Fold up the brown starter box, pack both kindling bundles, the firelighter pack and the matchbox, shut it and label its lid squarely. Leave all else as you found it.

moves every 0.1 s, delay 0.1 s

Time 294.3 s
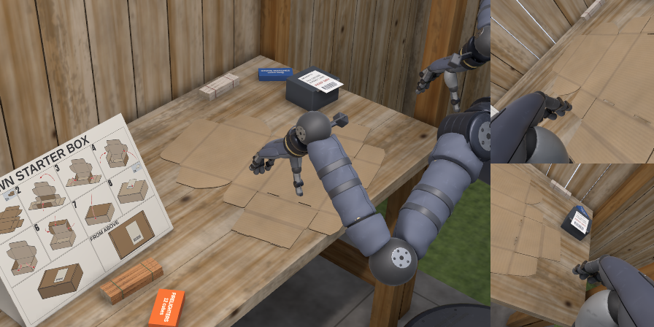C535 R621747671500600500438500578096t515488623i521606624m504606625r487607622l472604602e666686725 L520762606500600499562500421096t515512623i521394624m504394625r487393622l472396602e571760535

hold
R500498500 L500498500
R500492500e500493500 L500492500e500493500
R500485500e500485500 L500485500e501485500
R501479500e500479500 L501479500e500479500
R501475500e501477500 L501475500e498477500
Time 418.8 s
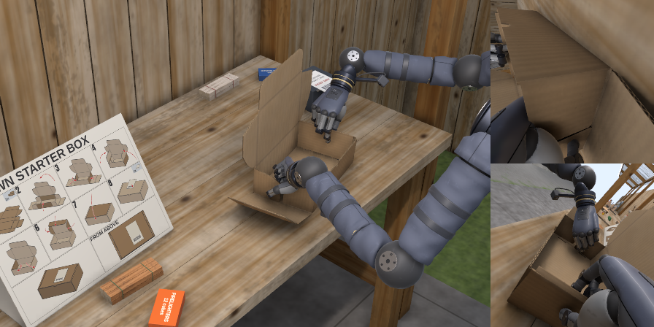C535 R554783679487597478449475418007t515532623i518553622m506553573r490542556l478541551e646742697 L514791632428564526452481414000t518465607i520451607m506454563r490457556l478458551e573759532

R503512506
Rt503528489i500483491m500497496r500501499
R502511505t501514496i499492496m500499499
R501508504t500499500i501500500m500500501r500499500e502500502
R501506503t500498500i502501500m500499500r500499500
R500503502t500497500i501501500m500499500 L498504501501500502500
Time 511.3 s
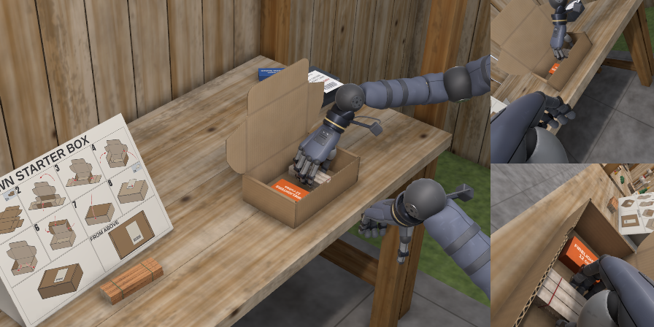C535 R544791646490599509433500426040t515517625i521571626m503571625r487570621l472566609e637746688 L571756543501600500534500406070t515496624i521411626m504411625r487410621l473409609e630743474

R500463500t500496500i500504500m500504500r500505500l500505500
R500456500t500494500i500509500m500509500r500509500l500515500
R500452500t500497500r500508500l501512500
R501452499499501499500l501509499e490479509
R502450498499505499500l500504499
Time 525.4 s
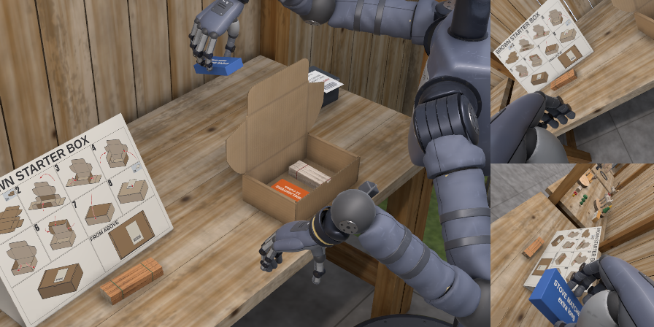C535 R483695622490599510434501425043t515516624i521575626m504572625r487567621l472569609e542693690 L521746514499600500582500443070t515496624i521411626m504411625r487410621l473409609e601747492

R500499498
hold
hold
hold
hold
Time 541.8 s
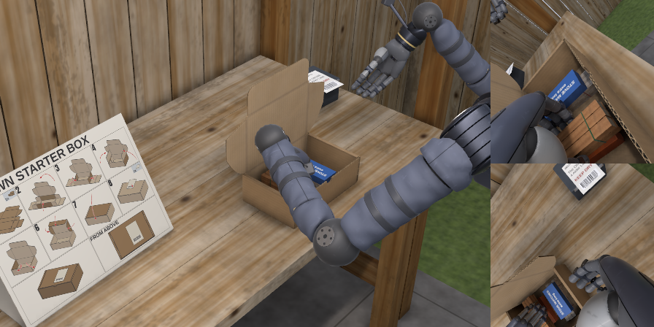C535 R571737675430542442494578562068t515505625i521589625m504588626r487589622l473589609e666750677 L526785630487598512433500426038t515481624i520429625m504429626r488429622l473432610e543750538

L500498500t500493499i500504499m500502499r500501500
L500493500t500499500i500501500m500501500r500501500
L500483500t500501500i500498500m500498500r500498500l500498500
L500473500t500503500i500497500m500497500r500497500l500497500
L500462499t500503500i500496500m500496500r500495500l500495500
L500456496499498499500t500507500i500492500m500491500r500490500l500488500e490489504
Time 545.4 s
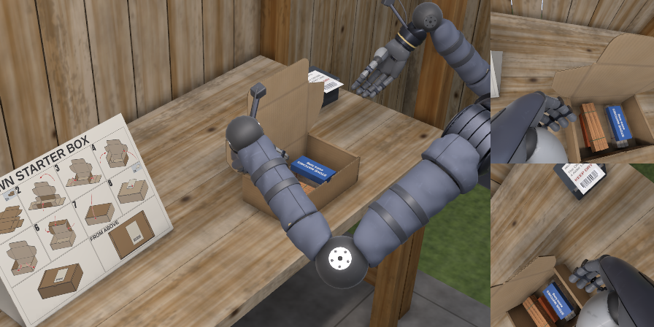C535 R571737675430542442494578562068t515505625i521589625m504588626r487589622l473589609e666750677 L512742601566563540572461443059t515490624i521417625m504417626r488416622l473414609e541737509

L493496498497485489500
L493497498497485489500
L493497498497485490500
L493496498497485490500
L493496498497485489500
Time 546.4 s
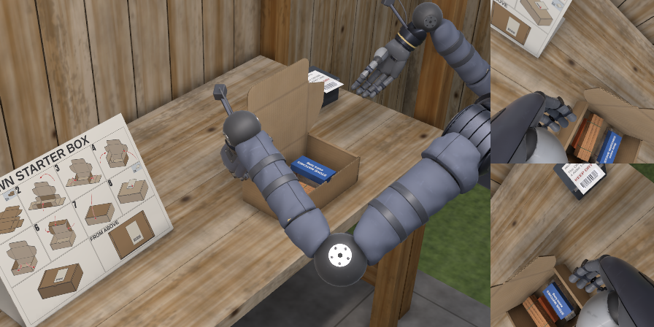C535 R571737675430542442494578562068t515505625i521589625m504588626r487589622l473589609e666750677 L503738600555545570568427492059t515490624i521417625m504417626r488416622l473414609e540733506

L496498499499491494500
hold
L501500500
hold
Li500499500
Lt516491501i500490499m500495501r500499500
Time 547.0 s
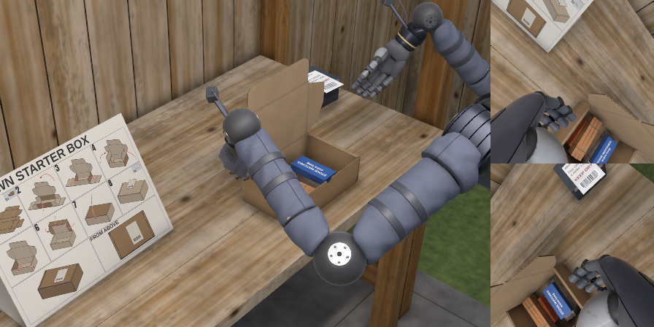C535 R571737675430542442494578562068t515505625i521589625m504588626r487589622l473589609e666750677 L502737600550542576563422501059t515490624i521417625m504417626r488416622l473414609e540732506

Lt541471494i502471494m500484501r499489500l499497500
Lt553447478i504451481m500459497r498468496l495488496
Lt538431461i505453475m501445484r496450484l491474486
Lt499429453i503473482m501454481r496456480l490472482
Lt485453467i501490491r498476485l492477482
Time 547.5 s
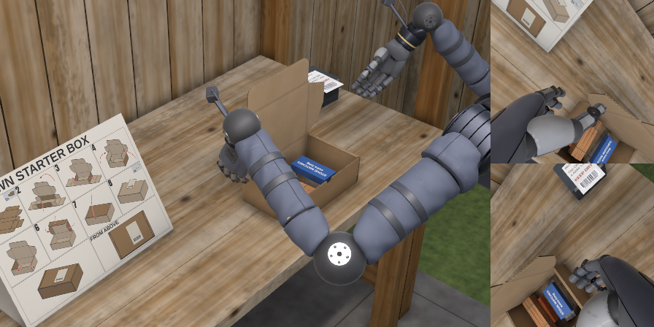C535 R571737675430542442494578562068t515505625i521589625m504588626r487589622l473589609e666750677 L502737600551542576563422501049t574431598i526365606m504368619r485375614l466396601e540732506

Lt488480485i501494494m500490491r499490491l496488489
Lt493494497m500492492r499493493l498494493
hold
Rt516508501i500509499m500504500r500501500 Lt496499501
Rt544532494i502528492m500517500r499511499l499505498 Lt500500501
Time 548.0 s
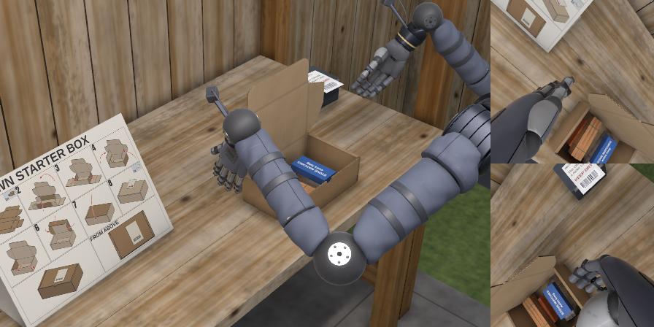C535 R571737675430542442494578562068t515505625i521589625m504588626r487589622l473589609e666750677 L502737600551542576563422501030t557396574i527356597m504347602r482356598l460378585e540732506

Rt556557477i504542482m500544492r498527496l495513494 Lt499500500
Rt538574459i505541477m500553483r496546483l490527484
Rt501571455i503524484m501542481r496539481l489531478 Lt498499499
Rt485546468i502510492r498522486l491525479
Rt483521486i501506493m500510490r499510491
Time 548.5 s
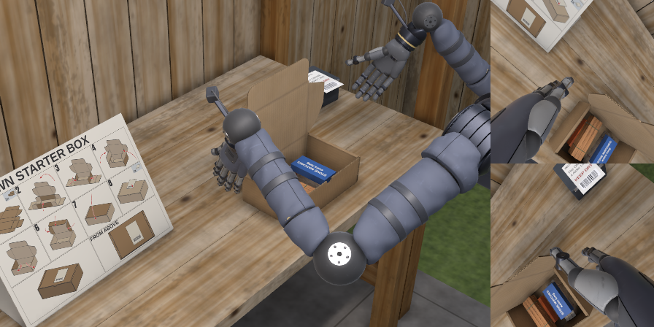C535 R571737675430542442494578562037t571591581i526638603m504646609r483636606l463615594e666750677 L502737600551542576563422501030t555396574i527356597m504347602r482355598l460378585e540732506

Rt491506497r499507494l498504495 Lt502500500
R497499501t495503500r499506494l499501498 L499499503t501500500
R481497505l500501498 L495496519
R465494509l500500499 L490494537500501500500t501500500
R459497511 L488496543
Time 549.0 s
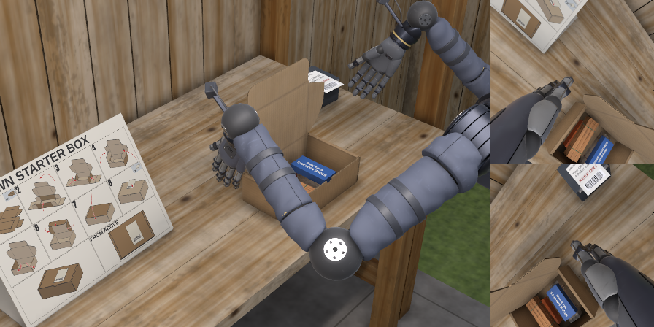C535 R566736677430541442494578562030t556604575i527643597m504653602r482645598l460623584e663749677 L501735605551542575563422500030t556396574i527356597m504347602r482355598l460378585e538732510

R462500510 L489500540
R469503506e482485503 L492503532500500500500t499500500
R476504503e490485507 L495504525
R487503502e496492505 L498503514
R496502501 L499501505
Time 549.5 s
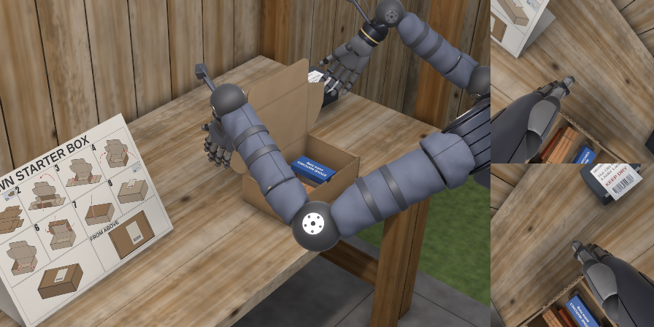C535 R548737680430542441494578562030t556604575i527643597m504653602r482645597l460623585e651741678 L496736623552542575563422500031t558397574i527356597m504347602r482355598l460378585e531733529

Lt497499500
Lt499500500
R500499500 Lt501500500
Lt501500500
Le503506507
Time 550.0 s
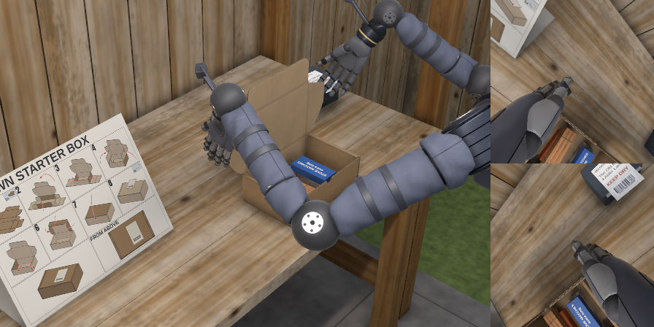C535 R548737681430542442494578562030t556604575i527643597m504653602r482645597l460623585e650740679 L496736623552542575563422500030t556396574i527356597m504347602r482355598l460378585e531733530

Le507516517
Le510521525
R501500500 Le511521529
Le512518530
Le512516531
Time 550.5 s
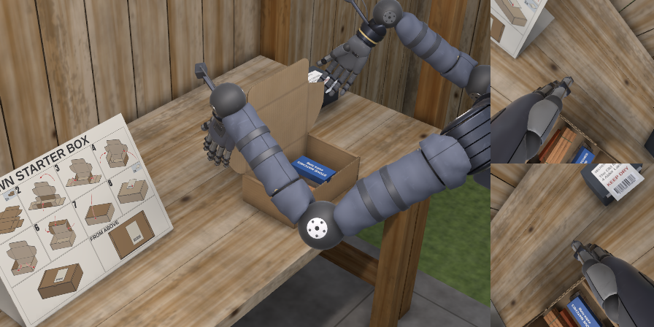C535 R548737681430542442494578562030t556604575i527643597m504653602r482645597l460623585e650740679 L495736623552541575563422500030t556396574i527356597m504347602r482355598l460378585e535741539

Le512513533
Le510509528
hold
L500500500
hold
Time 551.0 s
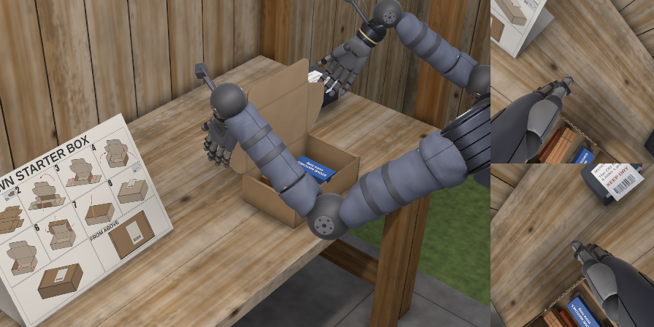C535 R548737681430542442494578562030t556604575i527643597m504653602r482645597l460623585e650740679 L496737624552541575563422500030t556396574i527356597m504347602r482355598l460378585e541747553

hold
hold
R492500497e497495503 L503499509e499499501
R485500493e494490504 L506499515e498498499
R488500490501501501500e496495501 L508500512501500502500e500500495
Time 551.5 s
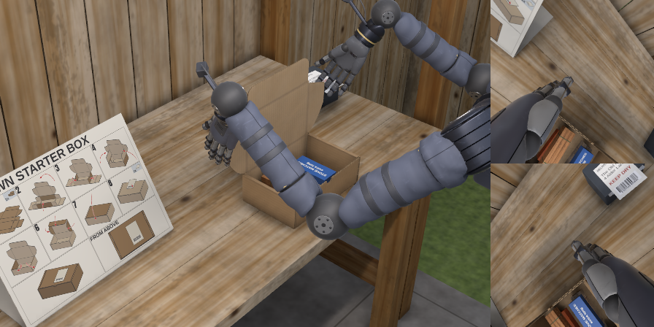C535 R546737680430541442494578562030t556604575i527643597m504653602r482645597l460623585e650739679 L496736626552542575563422500030t556396574i527356597m504347602r482355598l460378585e540747553

R494500489502501503500 L510501505502500503500e503505491
R501501489503500503500 L511501499503500503500e504507487
R505501490503500503500 L510500496503500503500e504507485
R506500491 L510500495502500502500e503505486
R506501491501500501500 L510500496e502503486
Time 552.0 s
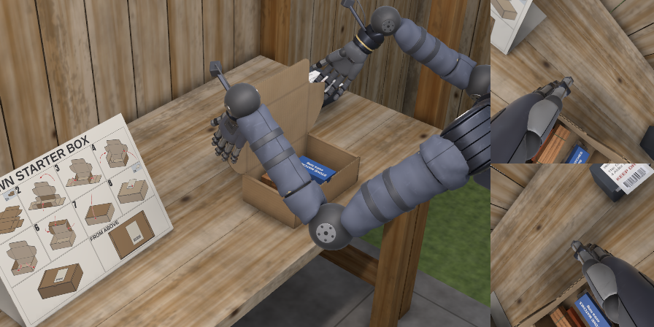C535 R544737674428541444491575566030t555604575i527643597m504653602r482645597l460623585e650740679 L501737627549541577567426497030t556396574i527356597m504347602r482354596l460378585e541749548

R506500490 L511500495500499499500e501501485
R507500488499501500500 L513501495r500502502e503502487
R507501488r500498502 L514501495500499499500r500503503e503503488
R506501488499501499500r501497504 L513500496r499504505e502502488
R504500487m500500501 L513500497500499499500r499504505e502501489
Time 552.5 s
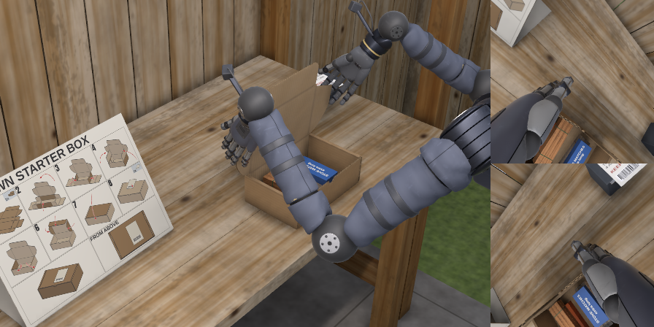C535 R548737669427541445492575566030t555604575i527643597m504654601r482645596l460623585e652743678 L507737624548542577567426499030t556396574i527356597m504347602r483353594l460378585e543750540

R502500486499502500500m500499502r500500501 L514500499500498499500e503502490
R501500485499502501500m500498503 L515501500501498498500r499506507e504504493
R500500483499502501500m500495506r500500499 L515500502501498498500
R497500481499502501500e498499499 L516501504501498499500
R495501480499502501500r501496504e498495503 L517501506501498499500r500507508
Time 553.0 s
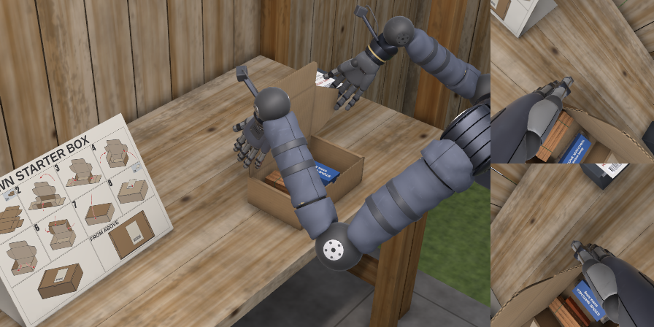C535 R549737662425541449496575566032t556604575i527643597m504657597r482644599l460623585e652745676 L514737624545542579567425502030t556396574i527356597m504347602r481352594l460378585e544751535

R495501485m500495506r500500499e497497501 L514501506502498498500r501507508
R495501488499501501500m500495506r500500499e495500497 L510501506501498499500
R492500485499501501500m500495506r499505493 L513500508
R491500484499501501500m500496505 L514500509501499499500
R497499498499501500500 L501500502
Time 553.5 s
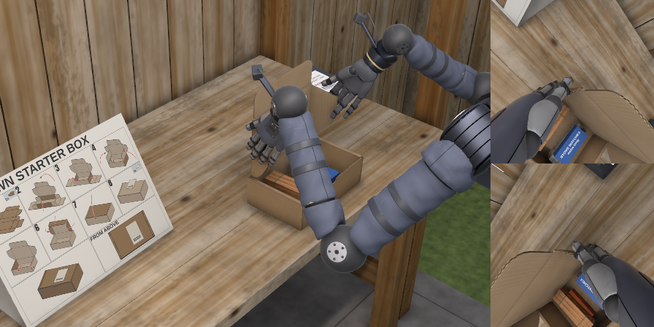C535 R547738655423541451498575566030t556604575i527643597m504653602r483639604l460623585e650744676 L521738626542542581566425504030t556396574i527356597m504347602r482357599l460378585e546754537

R505499513r500505494 L486499494500499498500r500503503
R507499520498499500500r500505493 L480498492r501501502
R506499520498499499500r500506492 L481499493499500499500r501500500
R504498522r500506491 L481499495499501499500r501501501
R501498522500500499500m500498502r501507490 L478498497499500499500r500501500
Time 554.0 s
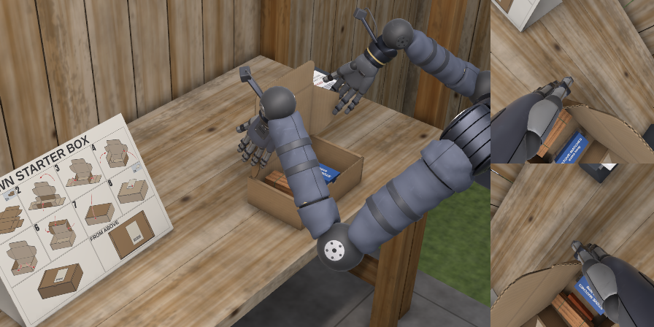C535 R548737661423540450499577564029t555604575i527643597m505652604r481640604l460623585e652743677 L514737624542541581564424505030t556396574i527356597m504347602r483358602l460378585e545752536

R500498524499500498500r502508489 L476498498499500499500r500497496
R500498523m499499501r504508488 L478498498499500499500r499495494
R500499515m499500500 L486499499499499499500
Rm499502497r501502496
Rm500503497r499499502 Lr500496495
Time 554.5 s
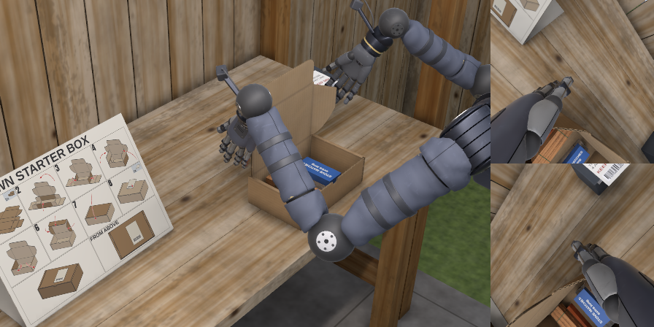C535 R548737672424541449500578563028t555604575i527643597m504651605r484647593l460623585e653740680 L504737624543542580563422507030t556396574i527356597m504347602r483360603l460378585e540747538

Rr499498504 L501500499500500500500
R499500502500500499500r499497504 L499500501
R493501510499500498500 L493501508499499499500
R487502517498499498500 L488502514498498498500
R487502515498498498500 L490503514498499498500
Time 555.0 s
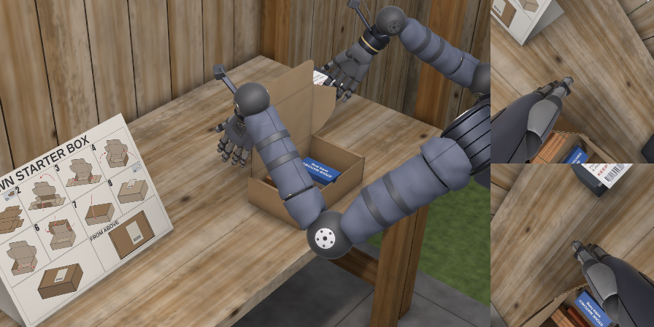C535 R546737674425542449501578562030t555604575i527643597m504653602r482645597l460623585e652739680 L502737625543542580562422508030t556396574i527356597m504347602r483359602l460378585e540747539

R490501510 L496502510499499499500
R493500502 L501500506
R495499495500500500500 L505499504
R497500492e498498500 L508499503
R499500491 L511500502
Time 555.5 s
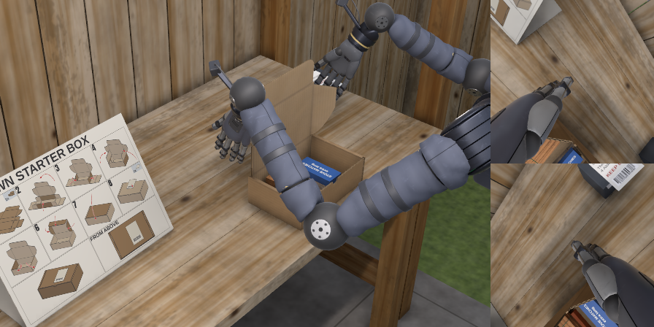C535 R542737676427542447502579561030t555604575i527643597m504653602r482645597l460623585e647736680 L502737630542542580560421510030t556396574i527356597m504347602r483359602l460378585e538745544

R501500488 L514500501
R503500484 L515500500
R503500484 L514500500
R502500486 L513500500l500499500
R500500487 L512500501
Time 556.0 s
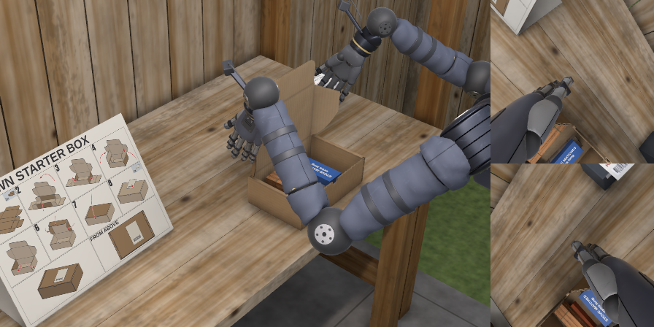C535 R542738669426542447502579561030t555604575i527643597m504653602r482645597l460623584e647737679 L509738630542542580561421510030t556396574i527356597m504347602r483359602l460377584e541748543

R499500488 L511499503l500501501
R498500489l500500501 L511499504l500500501
R497500489 L511500505e499499498
R496500489 L511500506500500499500l500501501e497496495
R495500488l500498503 L510500506e497497497
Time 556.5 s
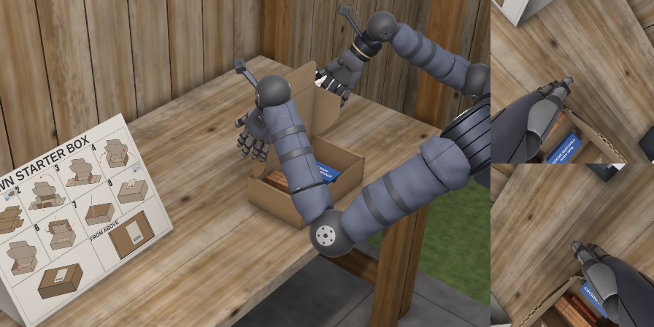C535 R542738663427543447502579561030t555604575i527643597m504653602r482645597l460624583e646738677 L515738632542543580561421510030t556396574i527356597m504347602r483359602l460375583e542749543

R494500490 L508500506r499497496e499499501
R494500492500501500500 L507500507500499500500r499497496l500502502
R491500491499502500500l500496504 L508500511500498500500r498497496
R489500490499503500500l501496504 L510500513500497499500l500501502
R492499493 L507500510501498499500r498499497l500500501
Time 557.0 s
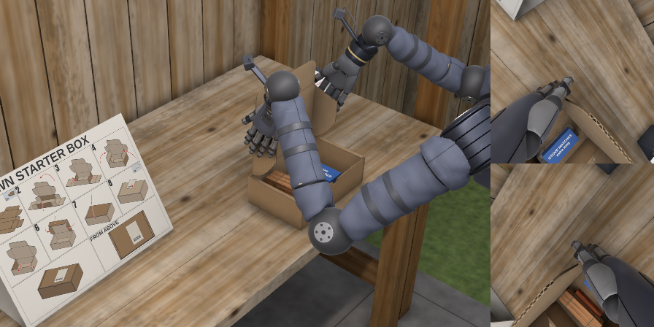C535 R538738658426543448503579561030t555604575i527643597m504654601r482645597l460622586e642738675 L519738636540544580561421512030t556396574i527356597m504346601r483355598l460378586e541748544

R496499497500501501500r500500501l500500499 Lr498499497l500500499
Rr500500501 Li500502502m500503504r498500498l500499498
Rm501497504r501499502l500501499 Lm500504504r498500498
R499500497m501496504l501499501 L504501503i500502501r498500497l500499498
R504503493503499505500r501497503 L509503499505501503500i500499499m501504505
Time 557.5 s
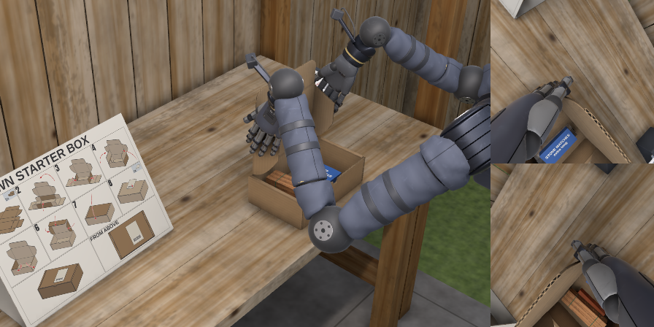C535 R537738658425544451505579561031t556604574i527643597m504656599r482647596l460623585e640738673 L519738637539544581561422514030t556396574i527357598m504344599r483354597l460378587e541748545

R511506487507499510500m501495505l501499501 L515506493509501507500t499501501r498498496l500498497
R514507484508499512500t499500500l500501500 L518507489511501509500r499500499
R513507484508499512500l500501500 L518508489511501509500m500506507r501502503
R510507487506499510500r500498503l500500501 L514507493509501508500t501501502i499501501r502502504l499498496
R508506489505498509500m501496505l500499501e517512499 L511506495507501506500t502501502r502502504l499499496
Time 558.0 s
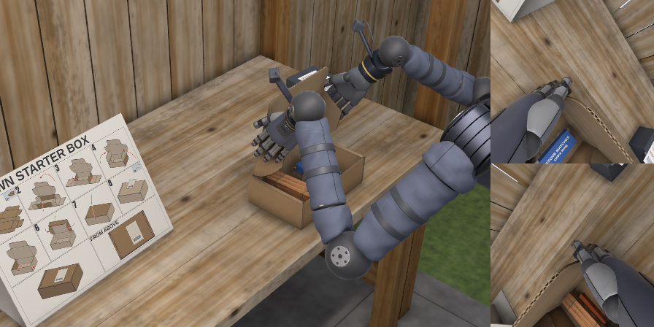C535 R543740652418538457494569572030t556604574i527643597m504655599r483646596l460623585e648745673 L525740632532538587572431503031t555396574i527356596m505344599r481354595l461378587e549755534

R508507489505498509500t498500501r500497504e519512499 L512507495508501506500i499501500m500507508r501501502
R510509487507499511500e522516495 L514510493509501508500t498500501m500507508r501502502l499500497
R510510487507499511500m501494507r500497503l500501498 L515510492509502508500t498500501i500500499m500508508r501502503l499500499
R509510488506498509500t500500501 L513509494509502507500m500508508l500499500
R507510489505498509500l499502496 L511509495508501506500t497499501m499508509l500499500
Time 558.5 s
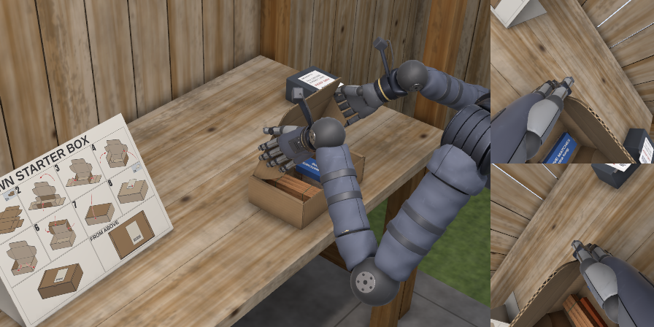C535 R548744648413531461484557581031t555604574i527643597m504655600r483645598l461621588e659752671 L531744627527531591582443495031t556397575i526357597m505345600r482353595l460377583e561761522

R507510490505498509500t498501501m502494507l499502496 L511510495508501506500m500508509l500500501
R508512489505498509500l499503495 L512512495509502507500t497499500m500509509r500502502l500501503
R508514488506498510500t498501501m502493507l499502495 L513514494509502508500m500509509l500501502
R507513489506497509500t497501501r499498502l499502495e520510493 L512513495507502507500m500509510
R506511491504496506500l500501498 L509510496505503505500t498499500m499509510r500504504l501503503
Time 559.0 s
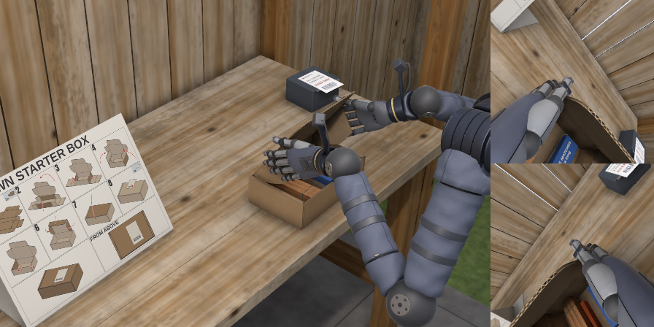C535 R553749644409523465476542588031t559603574i527643597m505654601r483645597l460623585e669760667 L535750623523523594590458488030t555396575i526357596m505346600r482354596l460377585e577765511

R506512492505494503500t494502501m501493508l500500501 L508511495503506506500l500500499
R509516491508491502500r499497503l501498503 L509515492501509508500m499510510
R510516491508491501500t496501500m500493508r499497503l500499502 L508516492500509508500t498499500r500502503l500497496
R508515493507492501500t496501500 L507514494500508507500t499500500r501503503
R506513494507492501500t496501500m499493508r500497503 L506513495500507507500r501502502
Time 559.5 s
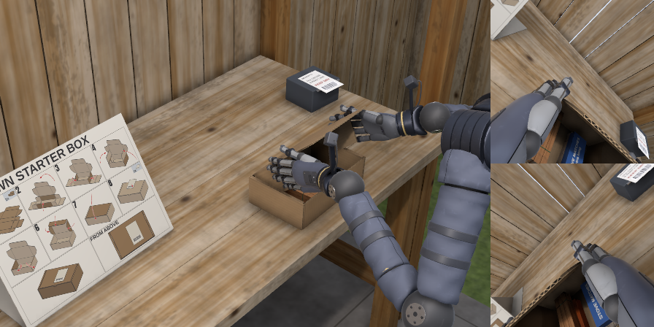C535 R558756641412525460467528590030t555604574i527643597m506654601r482644598l460623586e678761667 L539756619529525592594472478029t555396575i526357596m505347602r482356598l461379588e581761500

R506512495506493500500m498493508 L506512495499506507500t501500500
R507514496508493499500r500498503e510493510 L505514494498507508500m498509509l499498497
R509518496511492498500t499500501m497494506r500498503 L505518492497508510500r500500501
R508518497510492498500r500501499 L504517493497507510500r499498499
R506514497508494498500t501500500m497494506r500502497 L504514495497506508500m497508508r499498498
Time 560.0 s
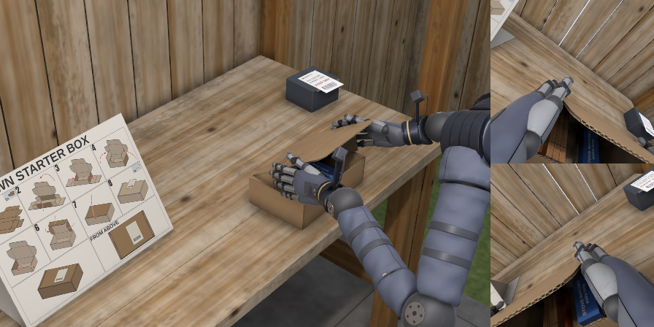C535 R562764639417534456457511590029t552605575i527643597m506653602r482642601l460623586e684759671 L541763614533534588594488469029t556396575i526357596m505348603r483357600l461379588e579753491

R506513498508495498500m498493506r500503496 L503513495497505507500
R505514499509496498500t502500499m498494506 L502515495496504508500m498507507r500500499
R506517499511496497500t502499500 L502517495495503511500m499506506r500501500
R508519499512496497500m499495505 L502519494495504512500r500497496
R510510505507497497500t501499500m500496504e507492509 L498511492496503507500m500503504
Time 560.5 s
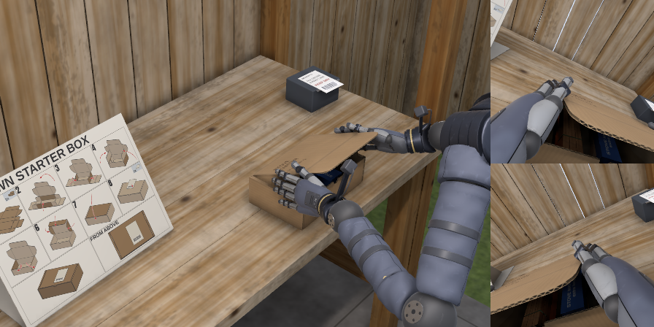C535 R566771639421545458451497587028t555604574i527643597m503650605r482645597l460623586e687758672 L542771611531546583593504464028t556396575i526357596m503350606r483359603l460379588e578750488

R512498513498500496500m501498502 L492501490497501499500m501503503r499496494
R512491518494501498500m501503497 L490494490498500496500m501498498
R511490517495501501500m501506494 L490493491499499496500m501496496
R514487520494503504500 L491492492m501494493
R518483526492505508500m501503497e529490503 L492491492500499498500r500501501
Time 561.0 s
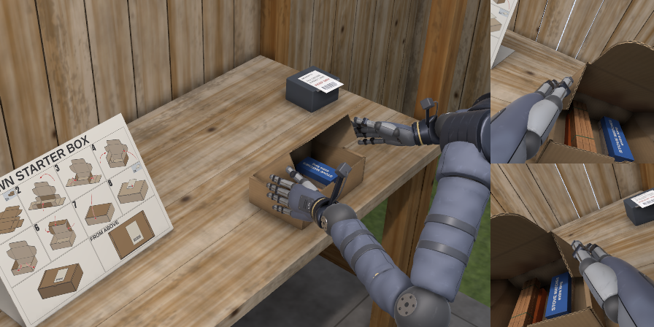C535 R571770645423547457451500587029t555603574i527643597m503650605r482645597l460623586e694753677 L538771607532549581593502463027t556396574i526357596m503351607r483358601l460379588e573743483

R520481529492505510500 L491489491501498498500r499497497
R520481529492505510500 L489488490r500501500
R513487520495504506500 L492491493501499500500r499496495
R505495507 L497496498
R500499501500500501500 L499499500
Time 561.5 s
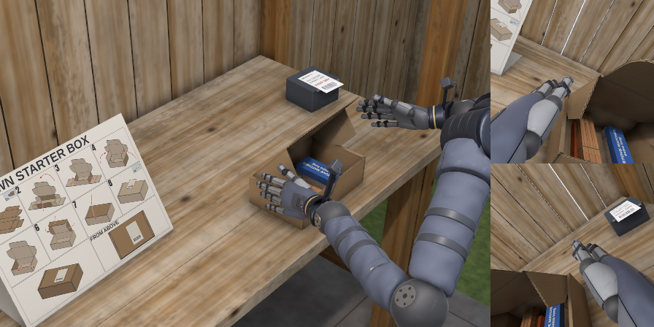C535 R580760659413529459458505591030t556603574i527643597m504653602r482645597l460623586e709748677 L533766602531547583594500465029t556396574i526357596m504347602r483359603l460379588e570735480

hold
Lr500497496
hold
Rt507496503i499497504m500499501
Rt522474517i498491510m500490509r501496504l501499501
Rt517444535i496477520m500476517r502489511l503496505
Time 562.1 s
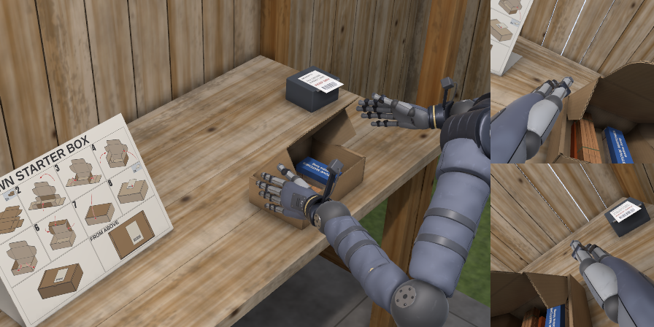C535 R580760659413528459458505591031t560601576i526642599m504653603r482645597l460623586e709748677 L533766602531547583594500465029t556396574i526357596m504347602r483358601l460379588e570735480

Rt489418546i495468523m500464520r504475519l507490511
Rt443408534i496476516m500468514r504470519l510485514
Ri498484508m500479507r503479511l508489510
Rt460465501i499492503m500488502r502485506
Rt486487497l502496503
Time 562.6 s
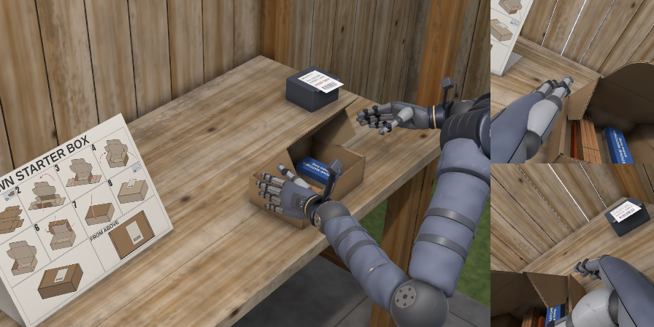C535 R580760659413528459458505591096t530501626i521610623m504612625r487614619l470609599e709748677 L533766602531547583594500465029t556396574i526357596m504347602r483358601l460379588e570736480

Rt495495498
R500498501500499498500t497507501i500490502m500494500r500493501l501496502 L498497504500501500500
R499491504502496493500t498516501i500483501m500488500r500487500l501491505 L491485519498506500500e464485511
R497484507504492488500t499516501m500488500r500488500 L484473533497510501500
R497484508504491486500t500511500i500489500m500488500r500488500 L480471536496511502500e443472528
